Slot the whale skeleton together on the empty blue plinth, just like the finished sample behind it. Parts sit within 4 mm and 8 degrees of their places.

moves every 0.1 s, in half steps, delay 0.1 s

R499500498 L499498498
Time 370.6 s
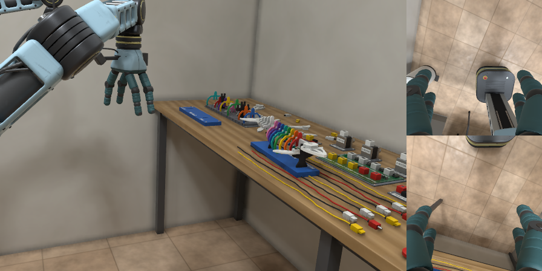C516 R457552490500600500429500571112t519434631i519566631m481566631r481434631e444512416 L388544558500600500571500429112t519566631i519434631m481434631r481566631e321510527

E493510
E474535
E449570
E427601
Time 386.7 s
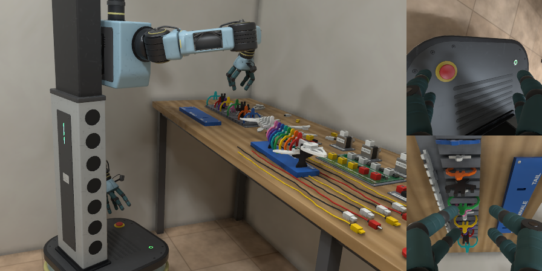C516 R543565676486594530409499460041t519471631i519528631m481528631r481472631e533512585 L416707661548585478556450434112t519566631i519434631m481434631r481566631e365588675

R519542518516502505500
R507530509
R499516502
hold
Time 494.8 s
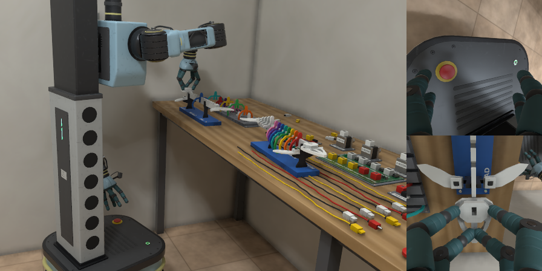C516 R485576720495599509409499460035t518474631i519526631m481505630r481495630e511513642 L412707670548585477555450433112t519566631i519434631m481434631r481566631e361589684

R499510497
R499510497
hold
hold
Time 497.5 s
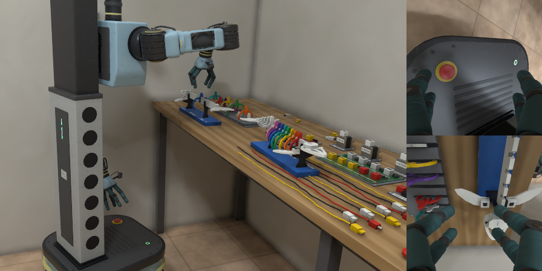C516 R506570710489596525409500460052t518466631i519534631m481534631r481466631e525514618 L412707669548585477556450433112t519566631i519434631m481434631r481566631e361588684

R609498443531502514500e528532389
R608496445530500513500
R610498446528500512500
R606500449524500510500
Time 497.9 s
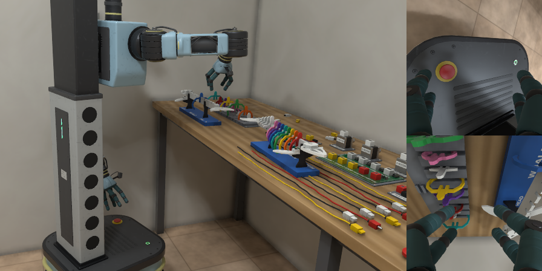C516 R525570701481589542408500460052t518466631i519534631m481534631r481466631e529520600 L412707669548585477556450433112t519566631i519434631m481434631r481566631e361589684

R591510456519500507500
R571518465515500506500
R544524480
R522524490
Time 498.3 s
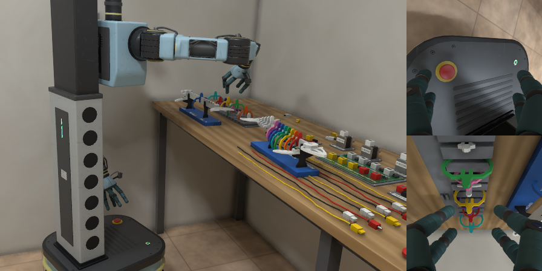C516 R540572694477582552408500460052t518466631i519534631m481534631r481466631e529524593 L412707669548585477556450433112t519566631i519434631m481434631r481566631e361589684

R505518496
hold
hold
hold
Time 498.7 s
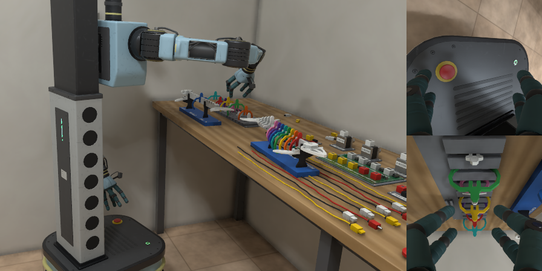C516 R542575693477582553408500460052t518466631i519534631m481534631r481466631e529525593 L412707669548585477556450433112t519566631i519434631m481434631r481566631e361589684

hold
hold
hold
R496498502
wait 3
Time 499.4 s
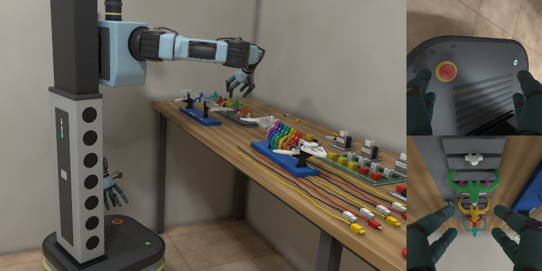C516 R542575694477582552408500460052t518466631i519534631m481534631r481466631e529525593 L412707669548585477556450433112t519566631i519434631m481434631r481566631e361589684

R497510501t500504500i500496500m500496500r500504500
R497522498t500512500i500488500m500488500r500512500
R497532498t500512500i500488500m500488500r500512500
R497532498501502498500t500512500i500487500m500488500r500513500
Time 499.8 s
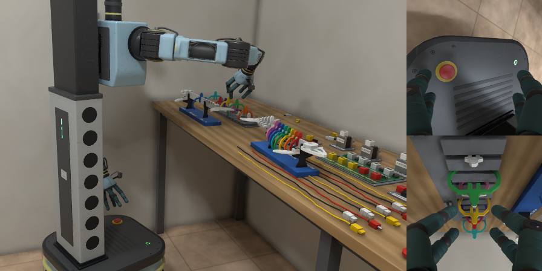C516 R542578694477582552408500460035t518475631i519526632m481526631r481474632e529526593 L412707669548585477556450433112t519566631i519434631m481434631r481566631e361589684

R498522499t500513500i500487500m500487500r500513500
Rt500511500i500487500m500488500r500512500
Rt500504498i500494498m500495498r500506498
Rt500504500i500495500m500496500r500505500
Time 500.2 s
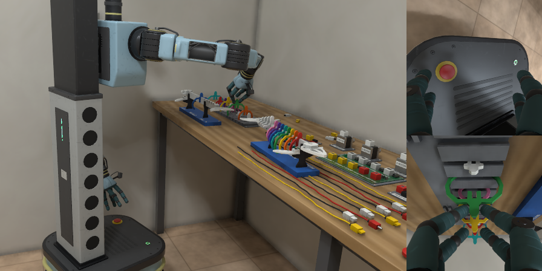C516 R542581693478582553408500461012t518487631i519514632m481514631r481486632e528527593 L412707669548585477556450433112t519566631i519434631m481434631r481566631e361589684

Rt500503499i500496498m500497499r500504498
Rt500506499i500493498m500494498r500507498
hold
Ri500493497m500495498
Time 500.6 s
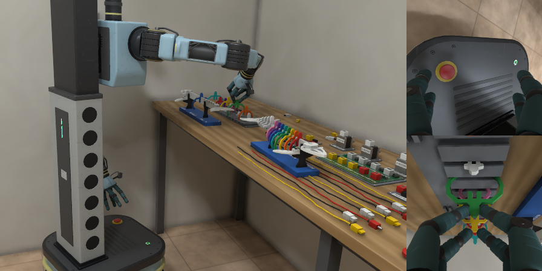C516 R542581693478582553408500461009t518488631i519513631m481509629r481492629e528527593 L412707669548585477556450433112t519566631i519434631m481434631r481566631e361589684

hold
hold
Rm500499500
hold
hold
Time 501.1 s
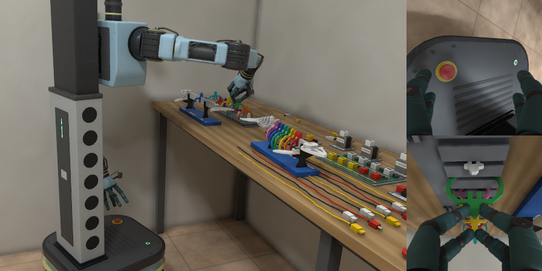C516 R542581693478582553408500461009t518488631i519513631m481508629r481493629e528527593 L412707669548585477556450433112t519566631i519434631m481434631r481566631e361589684

R498490499
R498476499
R494450499
R485430498
R463416499
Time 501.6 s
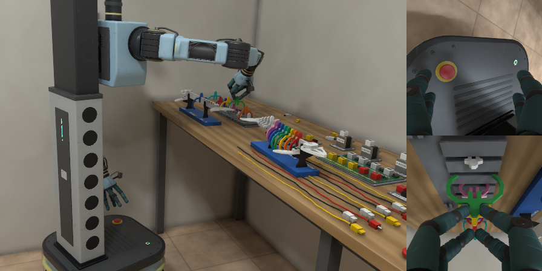C516 R541574693478582553408500461009t518488631i519513631m481508629r481493629e529525592 L412707669548585477556450433112t519566631i519434631m481434631r481566631e361589684

R438416499500498500500
R413426498
R396442495
R387452495e497474482
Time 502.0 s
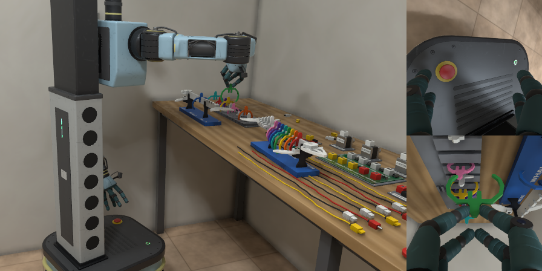C516 R529561693478582553408501461009t518488631i519513631m481508629r481493629e528520589 L412707669548585477556450433112t519566631i519434631m481434631r481566631e361589684

R385458495e497472489
R382460496
R385468495501498503500
R394496496
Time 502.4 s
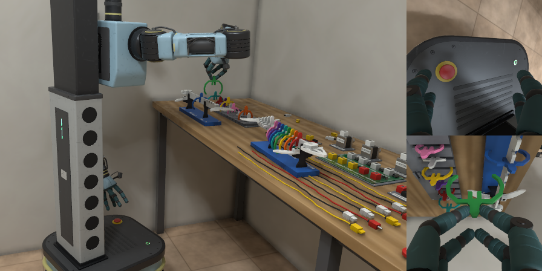C516 R509554693478582553408501460009t518488631i519513631m481508629r481493629e528516588 L412707669548585477556450433112t519566631i519434631m481434631r481566631e360589684

R410528496
R439556497
R467566497
R488554497
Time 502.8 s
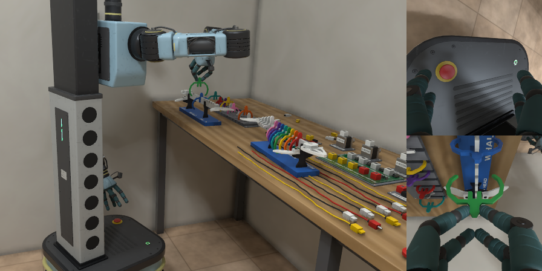C516 R498560692477582553408500460009t518488631i519513631m481508629r481493629e528517589 L412707669548585477556450433112t519566631i519434631m481434631r481566631e360589684

R497538498
R498520499
hold
hold
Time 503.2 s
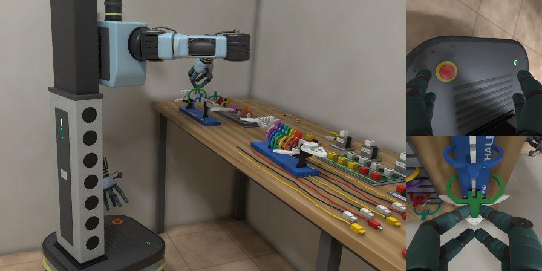C516 R497566692477581553408500460009t518488631i519513631m481508629r481493629e528519589 L412707669548585477556450433112t519566631i519434631m481434631r481566631e360589684

hold
R498498499501500498500
R497502501499500497500
R498506503499502495500
R498512503
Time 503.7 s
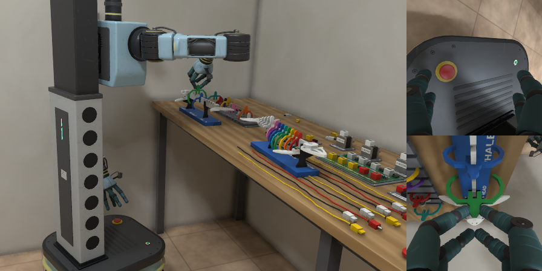C516 R497567692478582553408501460009t518488631i519513631m481508629r481493629e528520589 L412707669548585477556450433112t519566631i519434631m481434631r481566631e360589684

R499512502
R498514499
R499512497
R498514499
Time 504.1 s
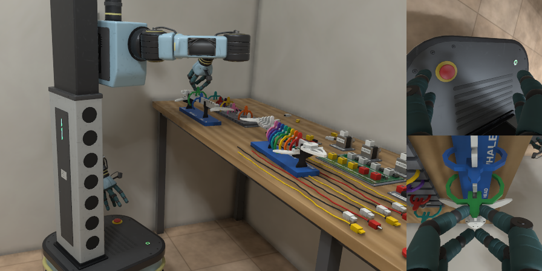C516 R497569693479582553408502461009t518488631i519513631m481508629r481493629e528520590 L412707669548585477556450433112t519566631i519434631m481434631r481566631e360589684

R498512499
R498514499
R498512499
R498512499
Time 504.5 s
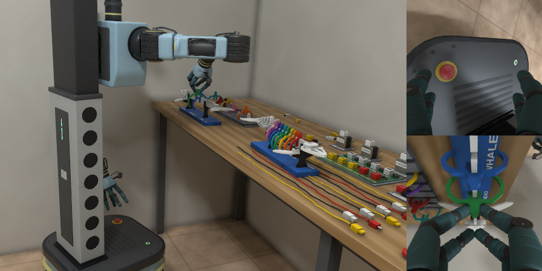C516 R497572693479582553408502461009t518488631i519513631m481508629r481493629e528521590 L412707669548585477556450433112t519566631i519434631m481434631r481566631e360589684

R498512499
hold
R498504499
hold
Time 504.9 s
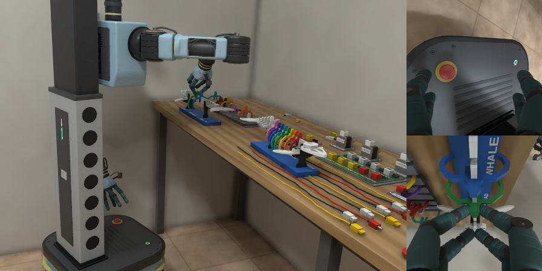C516 R497574693479582553408502461009t518488631i519513631m481508629r481493629e528522590 L412707669548585477556450433112t519566631i519434631m481434631r481566631e360589684

hold
Rt500503499i500496499
Rt500501500i500499500m500499500r500501500
Rt500498500i500502500m500502500r500498500
Rt500496500i500504500m500504500r500496500
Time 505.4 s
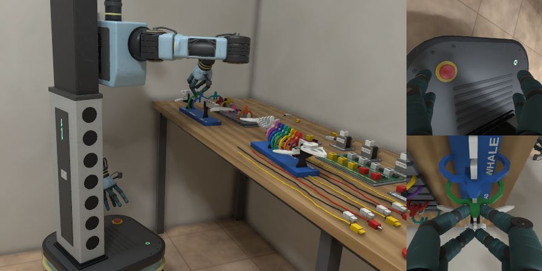C516 R497574693479582553408502461010t518488631i519514631m481508629r481493629e528522590 L412707669548585477556450433112t519566631i519434631m481434631r481566631e360589684

Rt500490500i500509500m500510501r500489501
Rt500487500i500512500m500515502r500484502
Rt500490500i500509500
Ri500505500m500510501r500490501
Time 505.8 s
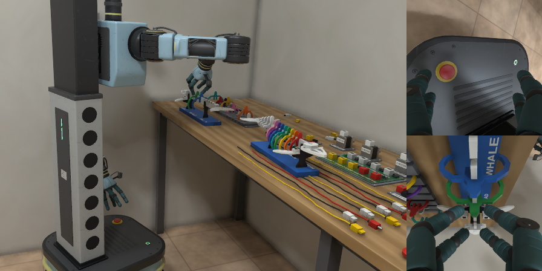C516 R497574693479582553408502461033t518476631i519524631m481520631r481480631e528522590 L412707669548585477556450433112t519566631i519434631m481434631r481566631e360589684

hold
hold
R498494499
R498482499r500499500
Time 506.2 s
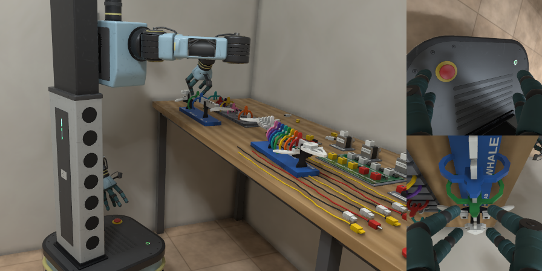C516 R497574693479582553408502461036t518474631i519526631m481525631r481475631e528522590 L412707669548585477556450433112t519566631i519434631m481434631r481566631e360589684

R503472511
R512464535
R526466566e501482561
R538476594
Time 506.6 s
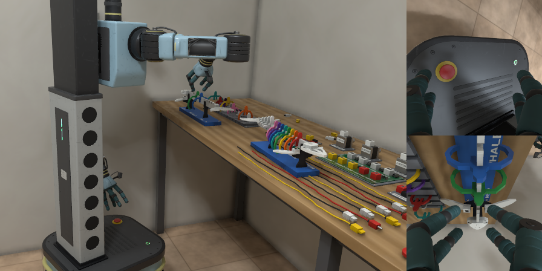C516 R498569696479582553408502460036t518474631i519526631m481525631r481475631e529521592 L412707669548585477556450433112t519566631i519434631m481434631r481566631e360589684

R546488612499500502500
R550494621
R550498624
R552498625
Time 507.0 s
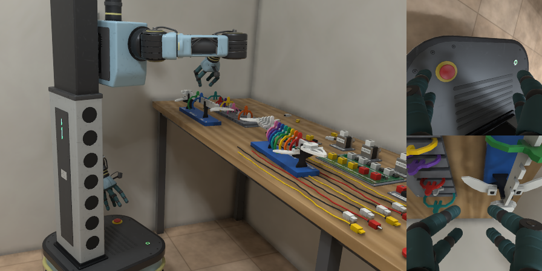C516 R508567717477583551408500460036t518474631i519526631m481525631r481475631e527520613 L412707669548585477556450433112t519566631i519434631m481434631r481566631e361589684

R551500622503502499500
R551504622
R544516607503502499500
R532536581502502501500
